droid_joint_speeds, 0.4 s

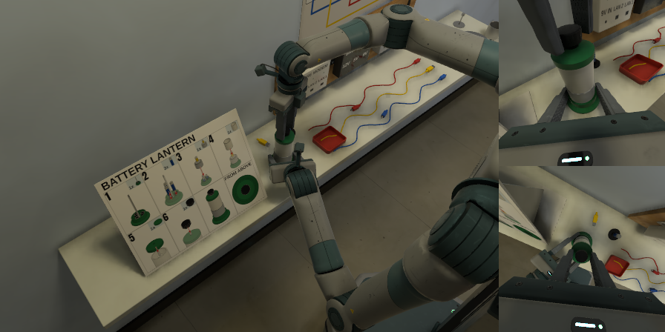R joints 83 12 -84 87 -97 93 67, 619 17 161, 0 1 -100, 12 -99 -1, 43. L joints 11 10 -24 114 -155 65 -10, 620 18 31, 63 -53 -57, -65 -76 0, 67. Torso joints 760. Base. Camera 130 745 1123, 40 -46 -79, -76 -65 0

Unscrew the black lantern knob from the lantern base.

[-0.04, 0.00, 0.05, 0.00, -0.05, 0.05, 2.08, 0.66, 0.00, 0.00, 0.00, 0.00, 0.00, 0.00, 0.00, 0.57, 0.001, 0.000, 0.000, 0.000]
